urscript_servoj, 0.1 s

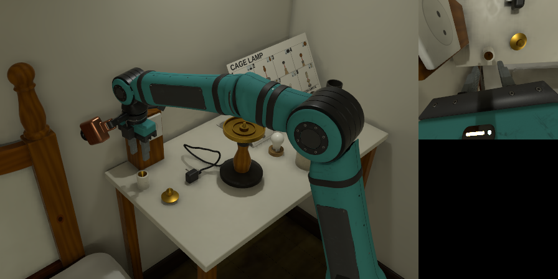R joints -10 14 92 0 74 -89, 780 131 132, 0 0 -100, -99 -17 1, 40. Camera -117 668 938, 60 -54 -59, -67 -74 1
servoj([-0.1809, 0.2470, 1.6005, -0.0030, 1.2954, -1.5588])
rq_move(161)

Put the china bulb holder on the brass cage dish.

servoj([-0.1810, 0.2599, 1.6564, -0.0012, 1.2231, -1.5576])
